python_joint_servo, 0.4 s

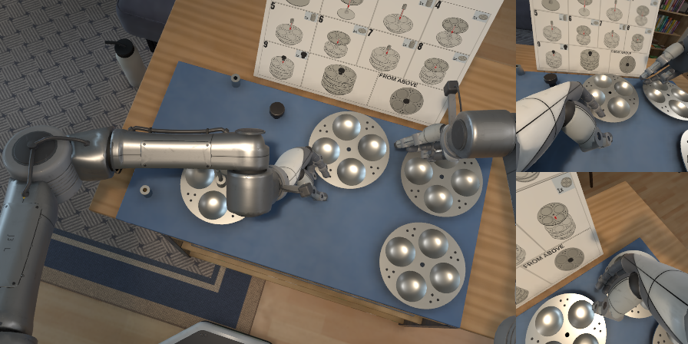R joints 59 47 -46 63 -108 80 -92, 739 -233 67, -8 64 -76, 43 -66 -61, 23, tips 15 31 134, 25 70 135, 6 70 135, -11 43 72. L joints 65 33 -68 96 -138 56 -70, 613 -94 42, -4 -65 -76, -96 -19 20, 20, tips 14 -25 134, 16 -76 135, 7 -47 80, -11 -44 71. Torso joints 658. Base. Camera 314 -44 1039, 27 8 -96, 30 -95 0
right.servo_j([1.034, 0.828, -0.808, 1.092, -1.878, 1.401, -1.611])
right.gripper.move(0.023)
right.move_thumb(0.015, 0.031, 0.134)
right.move_index(0.025, 0.070, 0.135)
right.move_middle(0.006, 0.070, 0.135)
right.move_ring(-0.011, 0.043, 0.072)
left.servo_j([1.131, 0.579, -1.189, 1.678, -2.406, 0.976, -1.218])
left.gripper.move(0.020)
left.move_thumb(0.014, -0.025, 0.134)
left.move_index(0.016, -0.076, 0.135)
left.move_middle(0.007, -0.047, 0.080)
left.move_ring(-0.011, -0.044, 0.071)
torso.move(0.658)
base.move(0.000, 0.000, 0.000)

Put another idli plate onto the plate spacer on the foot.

right.servo_j([1.027, 0.805, -0.826, 1.139, -1.897, 1.393, -1.545])
right.move_thumb(0.016, 0.031, 0.134)
right.move_middle(0.007, 0.070, 0.135)
left.servo_j([1.116, 0.572, -1.198, 1.663, -2.422, 0.961, -1.219])
left.move_thumb(0.015, -0.025, 0.134)
left.move_index(0.016, -0.077, 0.136)
left.move_middle(0.007, -0.047, 0.079)
